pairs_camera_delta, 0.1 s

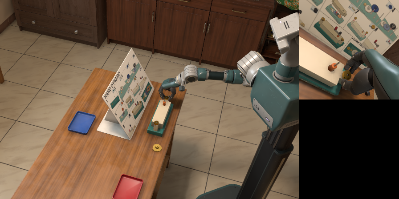R 96 -13 2006, -7 71 70, -95 -27 18, 22, tips 16 29 124, 24 66 125, 5 65 125, -10 43 56, -22 42 51. Base. Camera 1481, 6 -71 -70

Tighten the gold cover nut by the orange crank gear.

position x=+1 y=-12 z=-10 rotation rx=+0.0 ry=+0.2 rz=+0.2 grip=+5 thumb thumb_x=+0 thumb_y=-3 thumb_z=+0 index index_x=+0 index_y=+1 index_z=+0 middle middle_x=+0 middle_y=+2 middle_z=+0 ring ring_x=+0 ring_y=+0 ring_z=+0 little little_x=+0 little_y=+0 little_z=+0 | base forward=+0 left=+0 turn_left=+0.0
